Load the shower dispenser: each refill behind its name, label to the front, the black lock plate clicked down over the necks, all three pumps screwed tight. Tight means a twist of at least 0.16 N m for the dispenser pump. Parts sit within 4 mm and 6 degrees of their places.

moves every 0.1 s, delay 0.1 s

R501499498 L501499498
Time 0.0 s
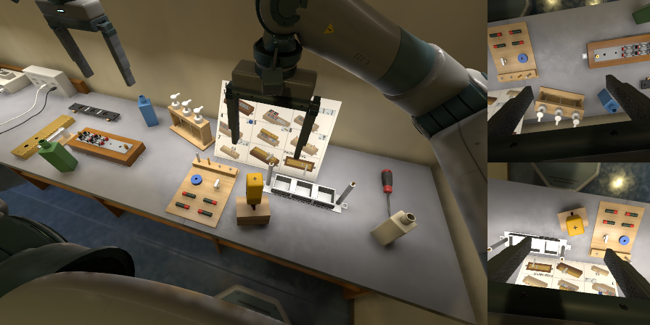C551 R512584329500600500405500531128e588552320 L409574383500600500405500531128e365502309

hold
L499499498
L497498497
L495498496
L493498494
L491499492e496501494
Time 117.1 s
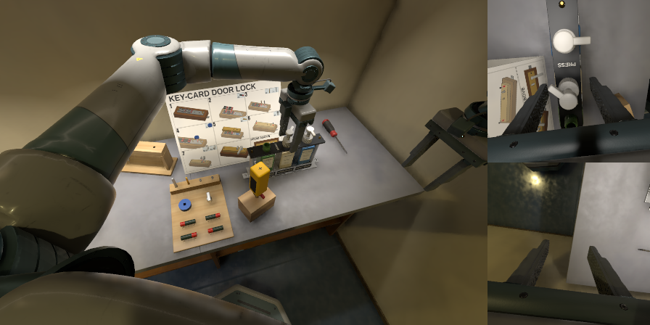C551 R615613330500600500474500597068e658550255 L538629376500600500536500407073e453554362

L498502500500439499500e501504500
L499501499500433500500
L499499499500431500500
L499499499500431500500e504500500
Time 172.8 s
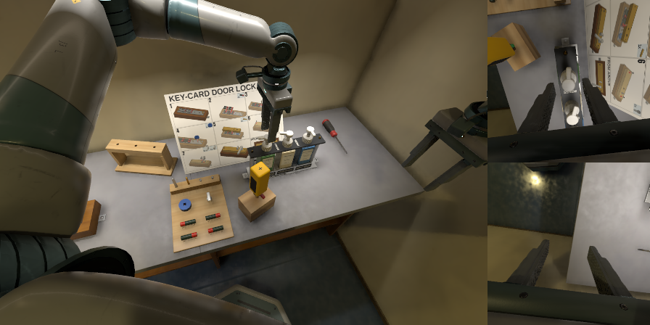C551 R615613330500600500474500597068e658551255 L519614372500600500453499588048e437525359

L499499499500432500500e506491498
L499499499500433500500
L499499500500433500500e506488497
L498499499500432500500
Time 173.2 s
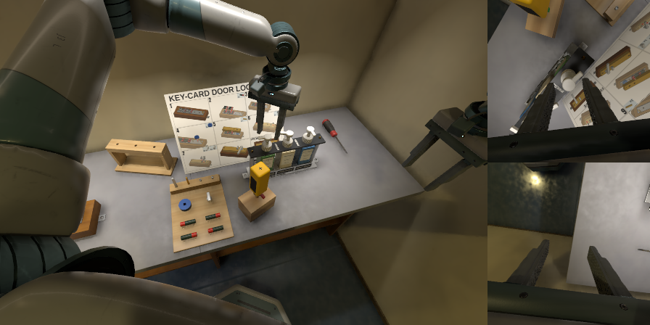C551 R615613330500600500474500597068e658551255 L519614372499600500404499527048e439521358

L499499499500432499500
L499499499500432499500e505489497
L499499499500433499500
L498499499500433500500
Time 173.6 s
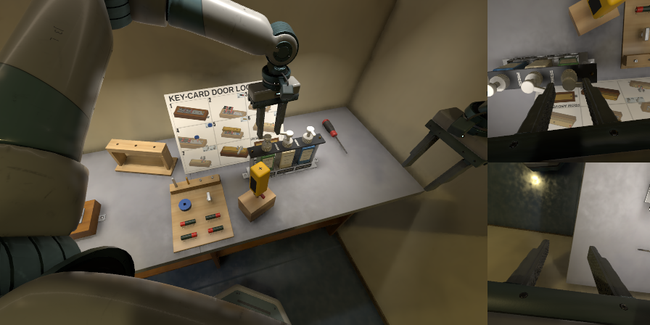C551 R615613330500600500474500597068e658551255 L519614372500600500414500450048e440517357

L499499499500433500500e509488496
L499502499500441500500
L499506500500457500500
L499515499500474500500
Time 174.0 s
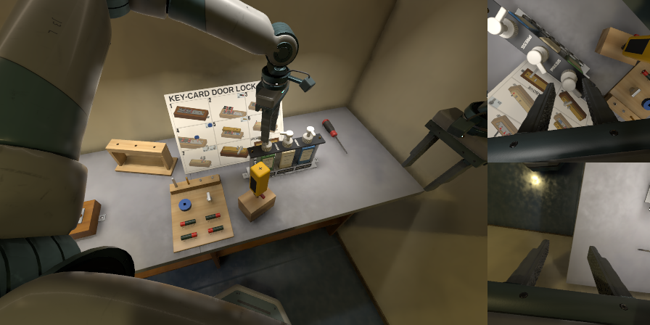C551 R615613330500600500474500597068e658551255 L519615372500600500466500406048e442513356

L498527499e508514505
L498535499e509518506
L498536500
L499528500
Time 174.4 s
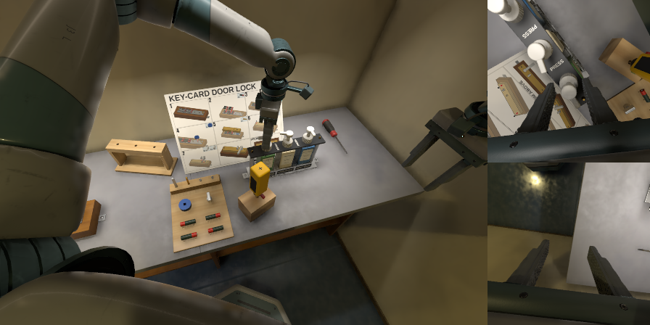C551 R615613330500600500474500597068e658551255 L519626372500600499476499403048e445518357

L499516499
hold
hold
L499499499500500499476
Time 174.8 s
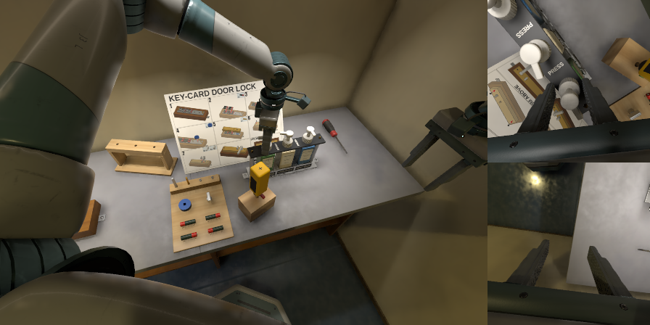C551 R615613330500600500474500597068e658551255 L519630372500600500476500403048e446520358

hold
hold
hold
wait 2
L499499499500521500500
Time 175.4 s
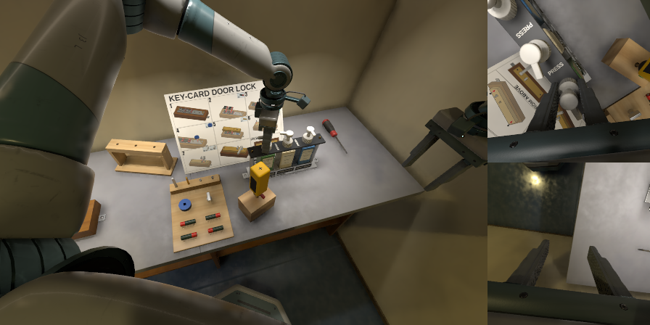C551 R615613330500600500474500597068e658551255 L519630372500600499476499403033e446520358

L499499499500543500500e497510503
L498499499500558500500
L498499500500563500500
L498499500500564499500e495513503
